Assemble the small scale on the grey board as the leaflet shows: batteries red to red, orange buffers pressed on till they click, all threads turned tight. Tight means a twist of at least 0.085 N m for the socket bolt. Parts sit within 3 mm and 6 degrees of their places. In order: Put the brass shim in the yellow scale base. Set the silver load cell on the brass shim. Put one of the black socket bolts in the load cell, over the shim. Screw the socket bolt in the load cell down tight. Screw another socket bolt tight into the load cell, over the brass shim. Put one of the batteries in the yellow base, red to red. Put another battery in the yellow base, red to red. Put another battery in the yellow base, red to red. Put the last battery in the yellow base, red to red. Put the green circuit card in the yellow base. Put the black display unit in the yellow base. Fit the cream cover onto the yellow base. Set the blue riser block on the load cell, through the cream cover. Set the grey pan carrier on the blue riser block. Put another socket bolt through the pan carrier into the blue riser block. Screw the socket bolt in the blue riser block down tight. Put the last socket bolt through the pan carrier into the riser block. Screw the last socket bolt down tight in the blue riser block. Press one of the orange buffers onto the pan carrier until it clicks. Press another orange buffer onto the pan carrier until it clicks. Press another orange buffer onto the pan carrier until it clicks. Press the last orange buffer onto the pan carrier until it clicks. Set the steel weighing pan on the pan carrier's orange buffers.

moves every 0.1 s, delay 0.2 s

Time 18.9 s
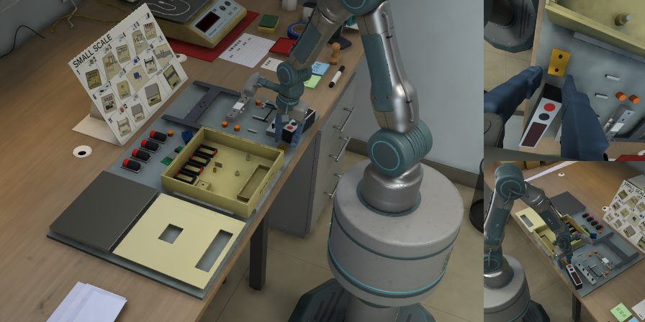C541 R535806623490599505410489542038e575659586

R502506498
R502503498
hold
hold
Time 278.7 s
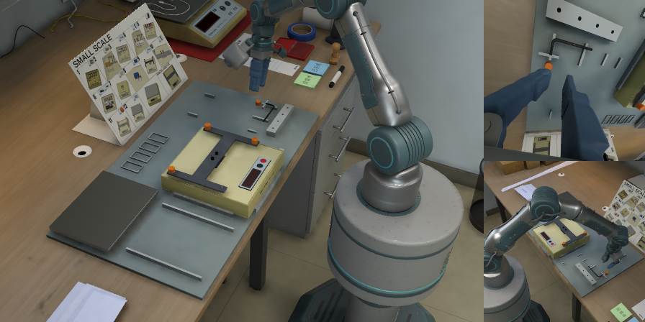C541 R517794672490598480456478413025e567678615

R501513500
hold
R500498499
hold
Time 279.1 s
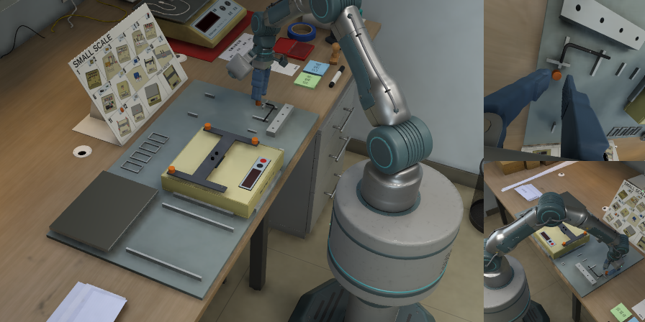C541 R518803674491598480459478412025e565684620

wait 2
R500498498
hold
R500499498
hold
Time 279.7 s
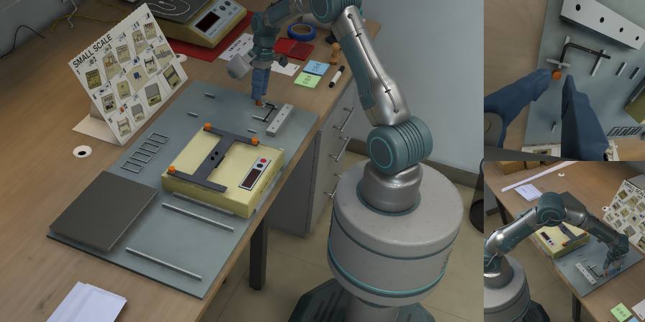C541 R518803674491598481459479412025e565684620

hold
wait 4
R500505499
R500512499
R500514499
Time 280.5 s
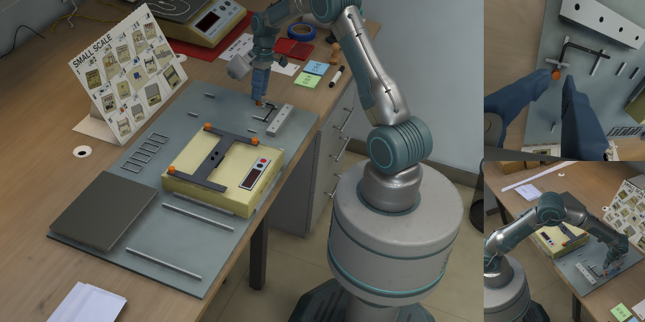C541 R518803674491598481458479412025e565684620

R500512499
R501507499
R501503500
R501500500
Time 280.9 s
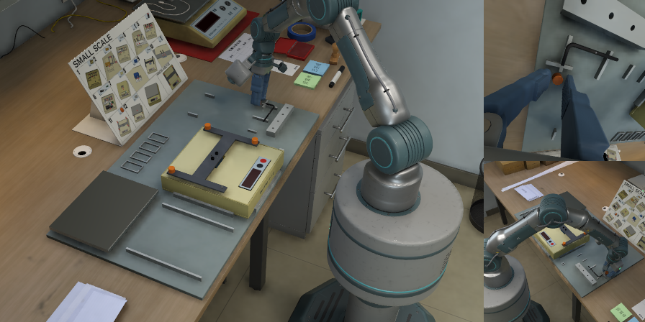C541 R518809674491598480459479412025e564687622

hold
R501499499500501500476
hold
hold
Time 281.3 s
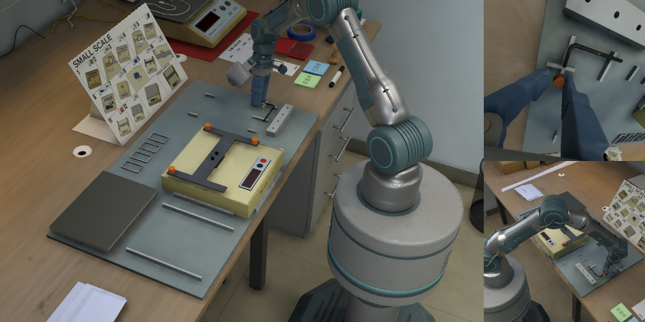C541 R518810674491598481458479412025e564687623

hold
hold
R500498499
hold
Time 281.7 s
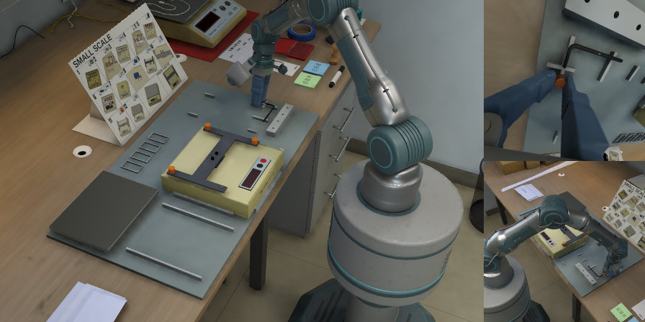C541 R518810674491598480458479412016e564687623

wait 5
R500485497500499500500
R499471494
R497462482501497500500
R494464469500494500500
R491473457500491499500
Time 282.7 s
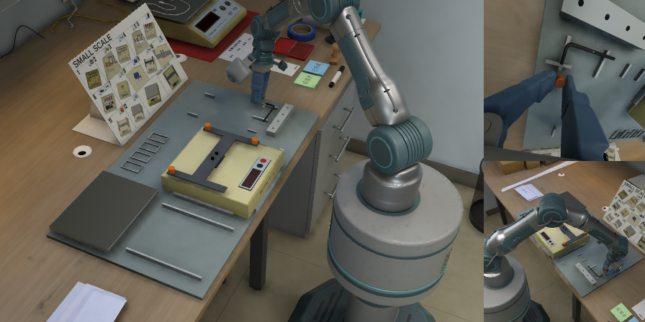C541 R518802673491598481459479411016e565681618

R490484450499489499500
R489491447499489500500
R490493447499489500500
R490493446499489500500
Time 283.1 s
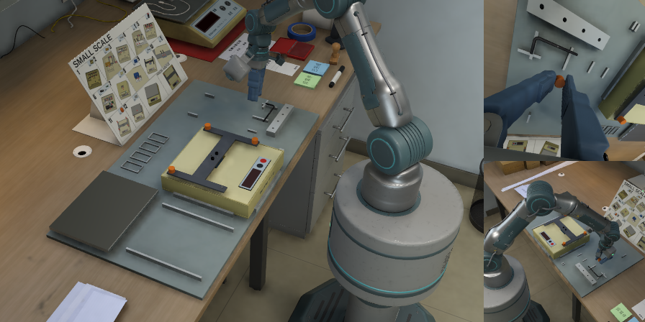C541 R514793657494598480469480407016e565674608

R489492446499489500500
R489492446499489500500
R489493447499489500500
R489493447499489501500
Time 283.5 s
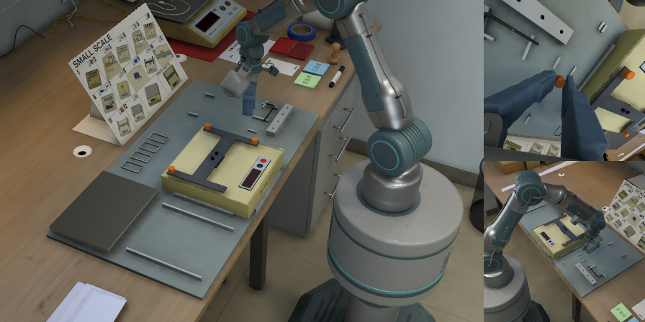C541 R509790632498598479487479403016e564665592

R489493447499489501500
R490493446499489500500
R489493446499489500500
R489492447499489500500
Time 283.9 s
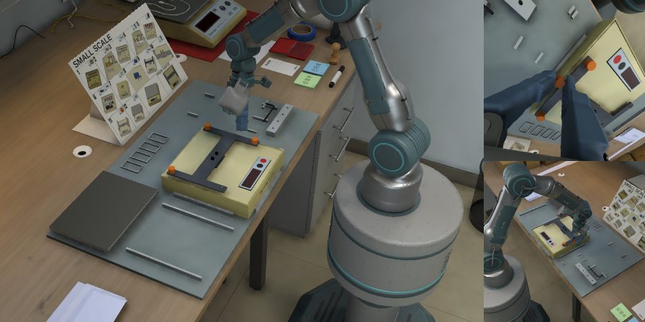C541 R505788613500598479501479402016e564662584

R489492447498489500500
R489492447498489500500
R489493447499489500500
R490493447499489500500
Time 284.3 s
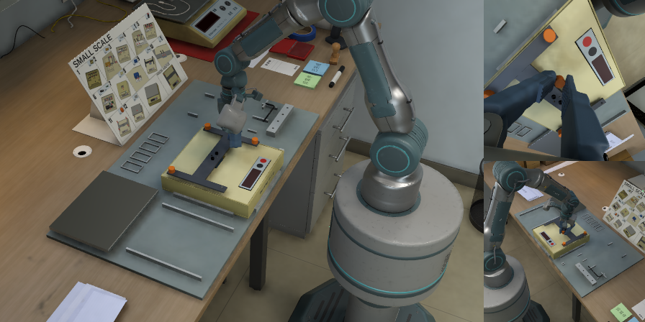C541 R500785587505598479519479404016e564659571

R490493447498489501500
R490495448498489501500
R490498453499490500500
R493508469499494500500
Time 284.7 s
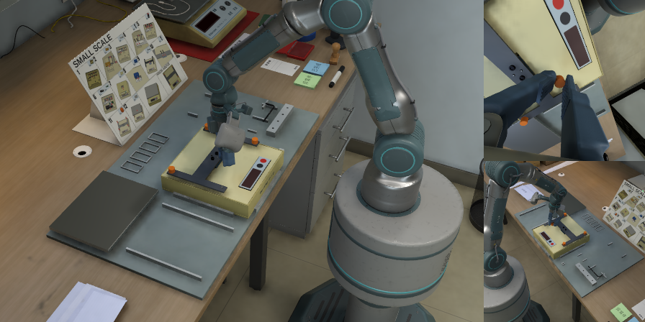C541 R496783568508598480533479408016e563659564

R497516486499497500500
R500513497
hold
hold
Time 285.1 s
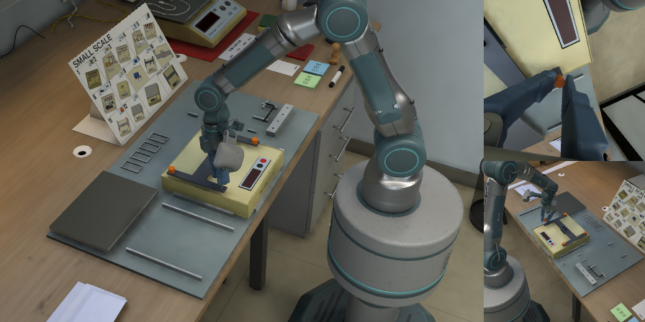C541 R493787554511597480542478412016e558661559

R501498500
hold
hold
R501499501
hold
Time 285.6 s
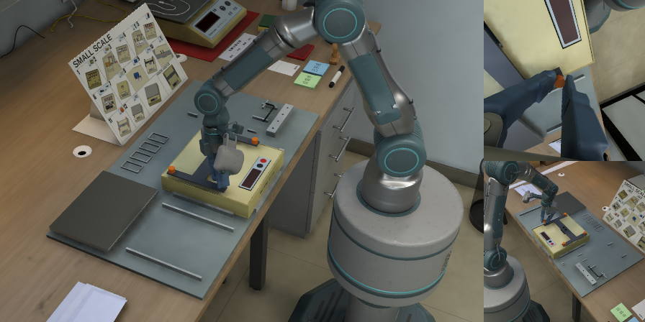C541 R493787554510597480542478412016e558661559

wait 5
R501504501499500501500
R501508501
R501508501499500500500
R501506500
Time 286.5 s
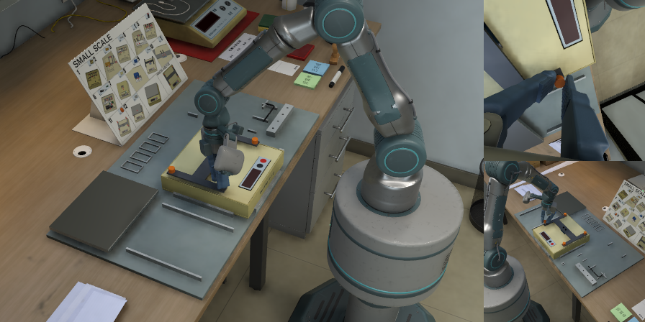C541 R493789554510597479542477412016e557661560

R501505500
R501504500
hold
hold
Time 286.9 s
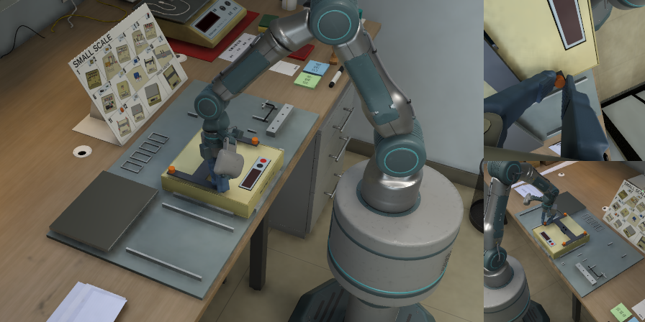C541 R493792554510597479542477413016e555662560

R501503500
R501505500
R501507500
R501509500
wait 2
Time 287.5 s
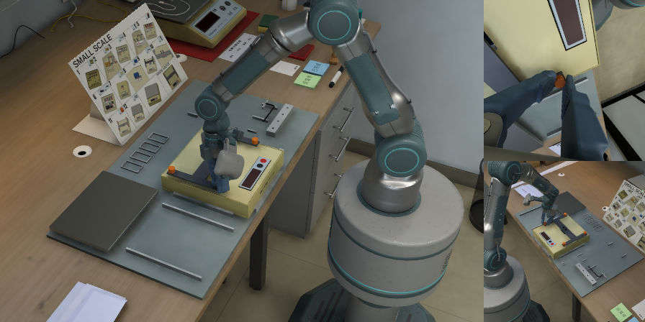C541 R493792554510597479542477412016e555663560

hold
R501502500
R501497500
R501495500
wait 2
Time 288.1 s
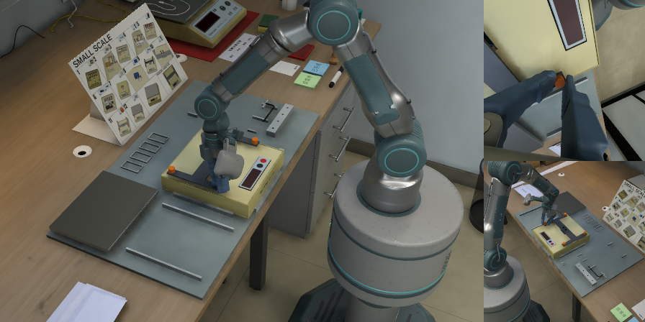C541 R493792554510597479542476413016e555662560

R501495500500500500510
R501495500500500500508
hold
hold
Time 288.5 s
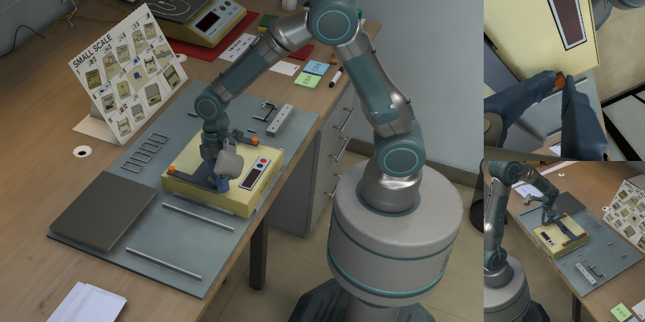C541 R493791554510597479542477412027e556662560

R501500501
hold
hold
hold
hold
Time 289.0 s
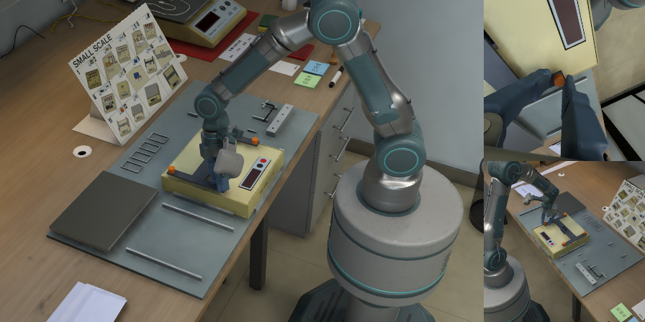C541 R493791554510597479542477413024e556662560

hold
R499485499501499501500
R494474497503497502526
R477480494508492505500
R460497490513486508500
R449509487516483510500
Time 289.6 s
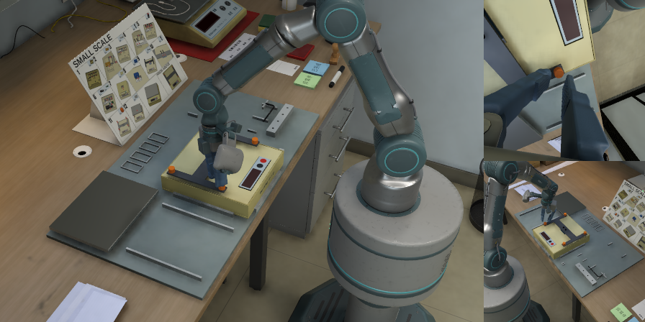C541 R489784553508599485548483414024e558661558

R448512487517482512500
R449513487516482513500
R448513487514482515500
R447513487513483516500
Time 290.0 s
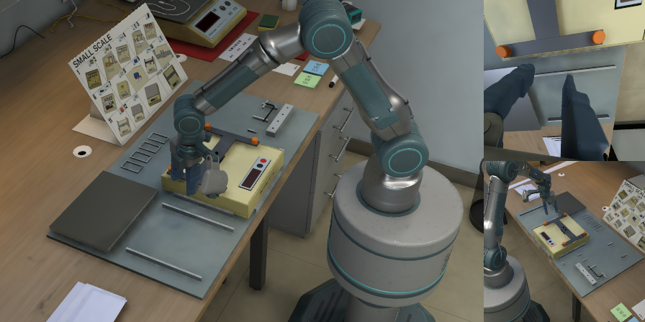C541 R466789547493599509569511429050e547667549

R447513487513483517500
R449514486511483517500
R455516487509484516500
R471519491505489511500
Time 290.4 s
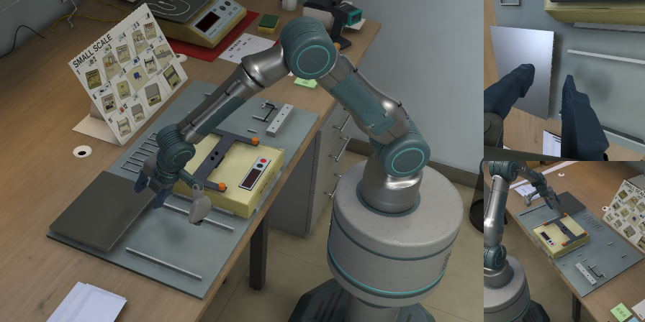C541 R444796541467592521579539453050e538675542

R487521496502495506500
R497513500501498503500
R501504500
hold
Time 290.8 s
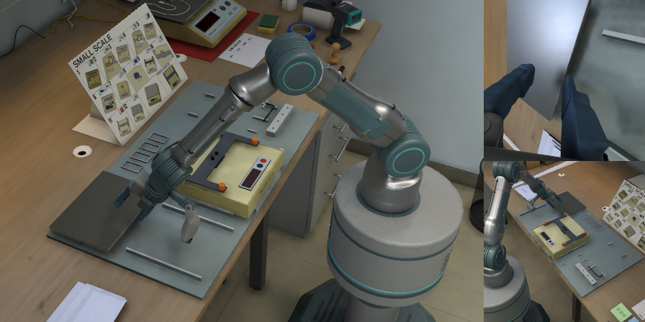C541 R435804539456587522579549463050e532681539

hold
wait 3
R500507502
R498513504
R497512504
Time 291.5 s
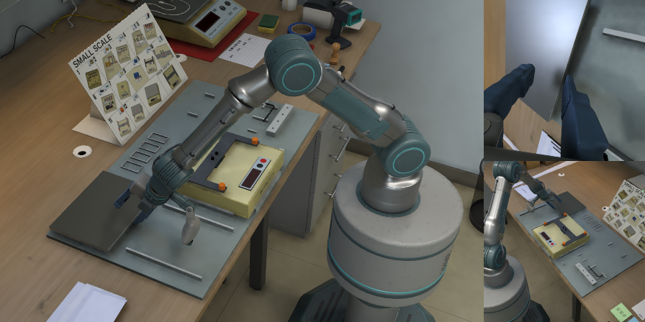C541 R435804538456587522579550463050e532681539

R497505503
R496500503
R494498504
R493498504
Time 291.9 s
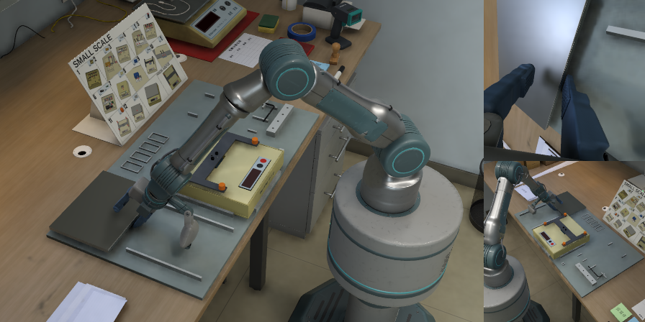C541 R434809540456587522579549463050e529685539

R494498504
R497496502
R498493501
R498490501
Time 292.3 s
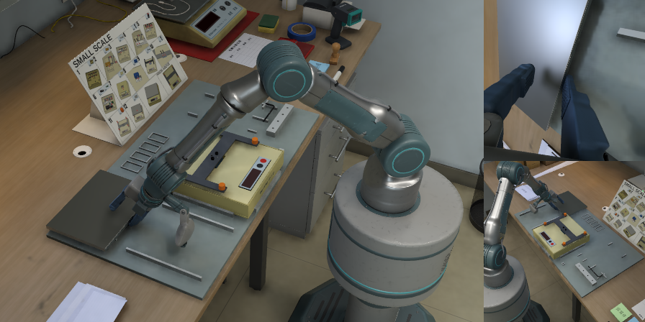C541 R431809541456587522579549463050e528686540

R498488501
R498490502
R497493502
hold
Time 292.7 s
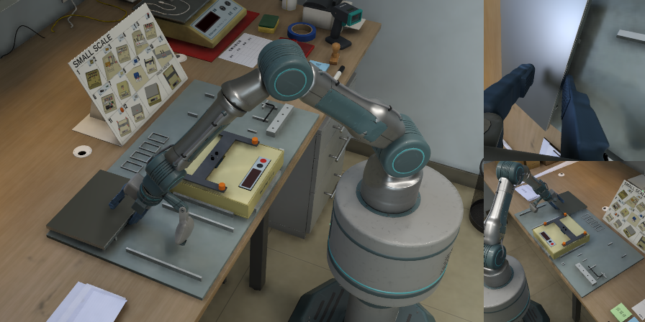C541 R431807541456587522579549463050e529685540

hold
hold
hold
hold
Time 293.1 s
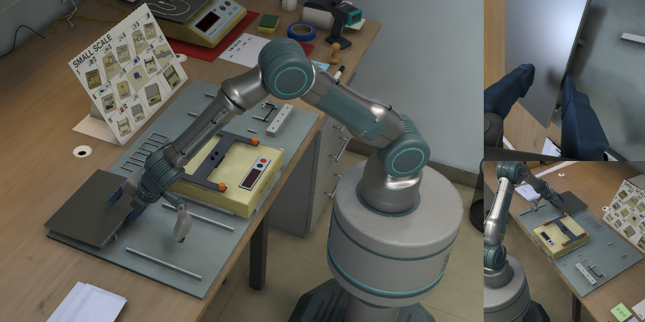C541 R430805542456587522579549463050e529685541

R503501500
R504503499
R507502497
R510498496
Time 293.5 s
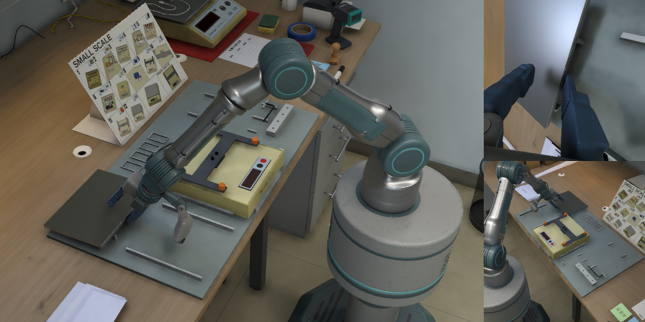C541 R431806541456587522579550463050e529685540

R513490495
R513482495499500500480
R506472498
R498466502
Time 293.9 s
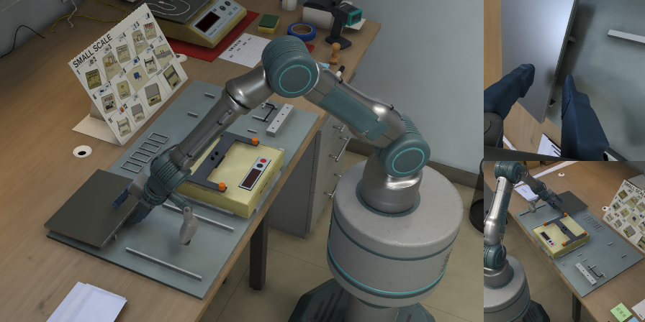C541 R435803539455587521579550463050e533681540

R495470503
R496478503
R499488502
hold
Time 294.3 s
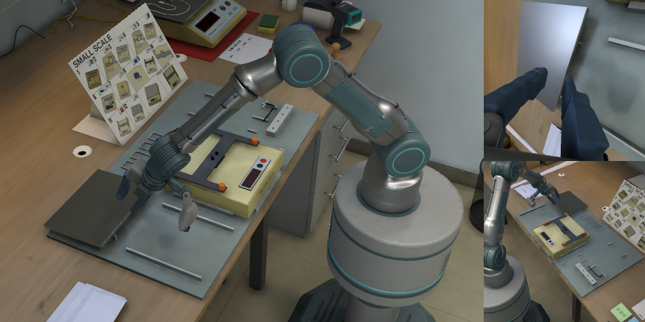C541 R433792540456587521579549463030e537676541

R501498500
hold
hold
R502499498499501501500
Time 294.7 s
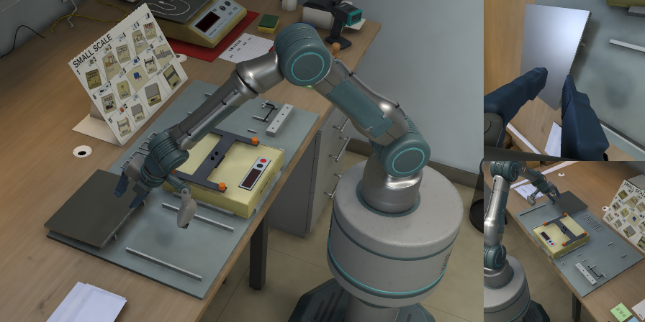C541 R433790540456587521579549463030e537676541

R502502491495504502500
R501506482488508503500
R501509474482512504500
R500510467476517506500
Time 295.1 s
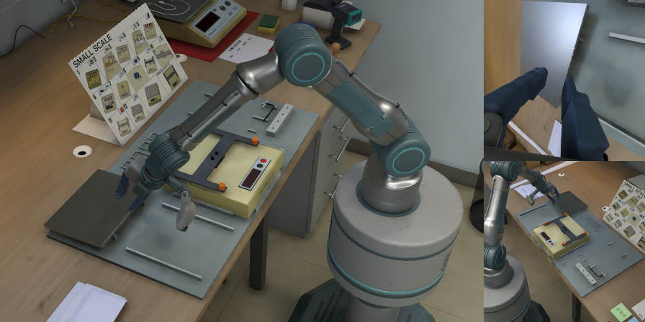C541 R433792536455588517575548454030e537676541

R499508461471521508500
R497506458466526508500
R494502459462530508500
R491498464460534509500
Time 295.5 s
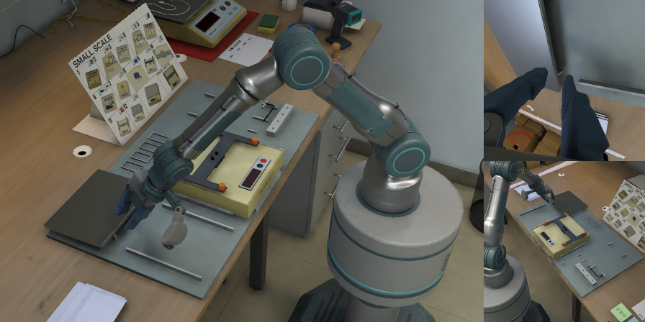C541 R433796522449586500556532423030e537677539

R489494472458538510500
R487490482457541510500
R487488493458543511500
R489487508460543512500
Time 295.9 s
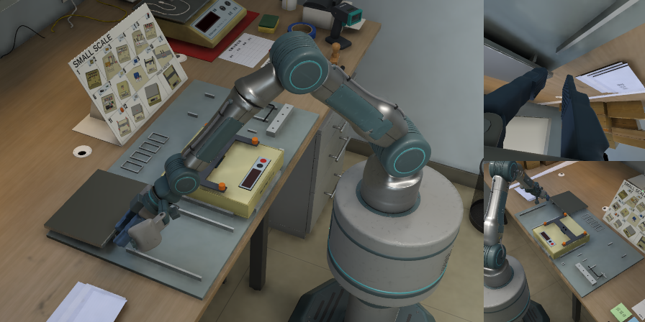C541 R427795508431571483497474404030e535679536

R493488522463543512500
R498489532466542513500
R504491539471540513500
R509493542475537513500
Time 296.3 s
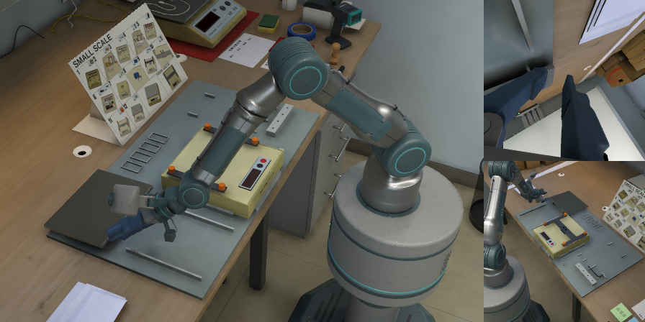C541 R423790515414551499456425450030e535680533

R514494542480533513500
R517495538484529512500
R517496532488524510500
R515497524492518508500
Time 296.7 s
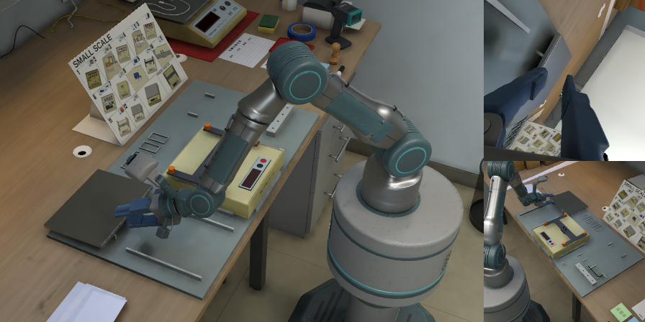C541 R428788533412539527459409499030e534682531

R511498516496512505500
R506498509499507503500
hold
hold
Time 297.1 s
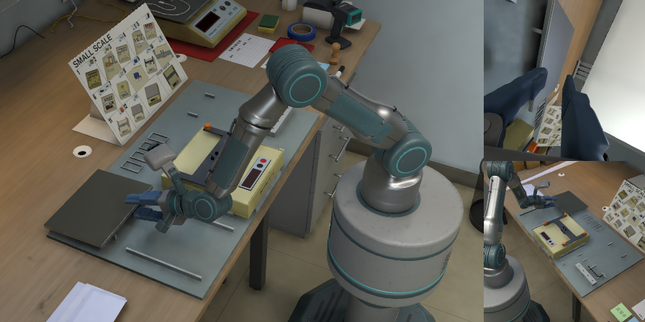C541 R432787540415535540468406514030e534682530

hold
R499508502502500505500
R497516503504500509500
R496520502505499510500
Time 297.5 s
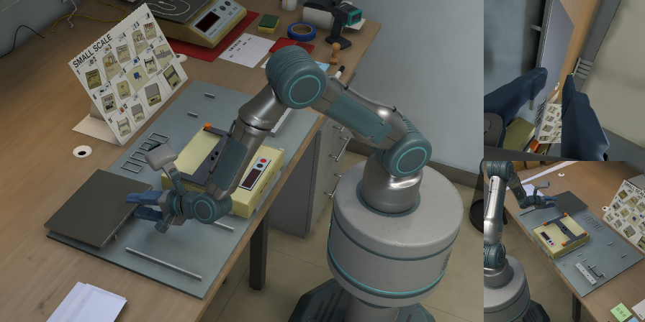C541 R432788540415532541471405513030e532685529

R498515501505499510500
R500508501
hold
hold
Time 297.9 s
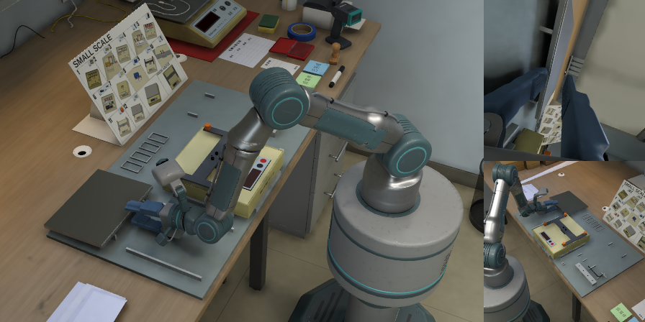C541 R431796541411519542483402507030e524696526

hold
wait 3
R497506503500500501500
R492512506
R487511509
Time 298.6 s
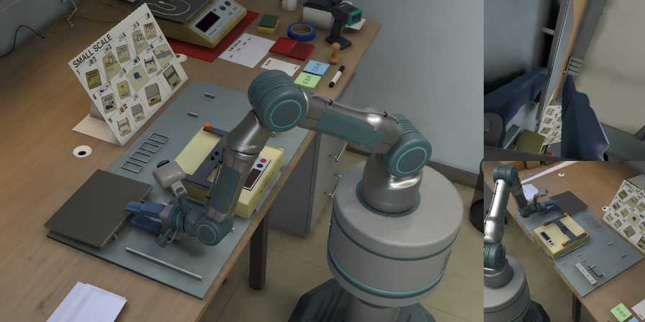C541 R431796541411518542483402507030e523697526

R484504509
R482502510
R480502511
R482502511
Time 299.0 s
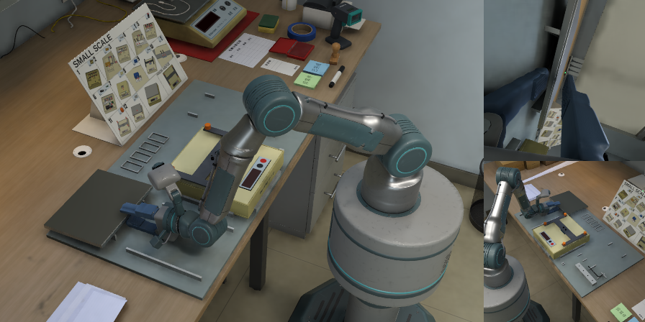C541 R425799544411518542484402507029e520701529

R484502509501500501500
R490502506
R495502504501500501472
hold
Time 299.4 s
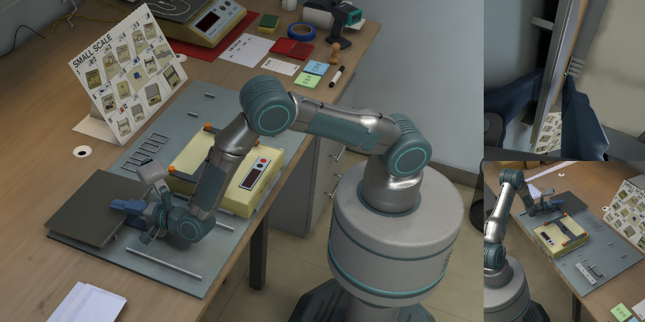C541 R418799547411518542483402507028e518703531

hold
hold
hold
hold
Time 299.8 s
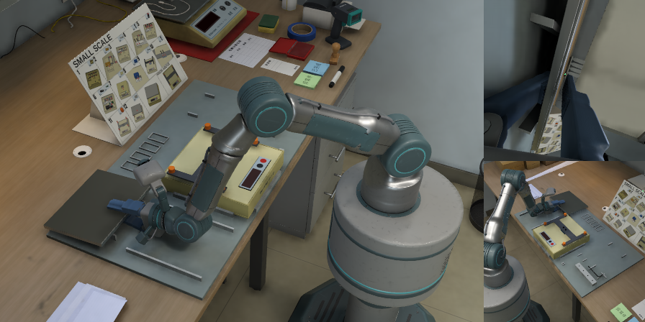C541 R417800548411518542483402507003e518704532

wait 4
R502497500
hold
hold
R502497500
hold
hold
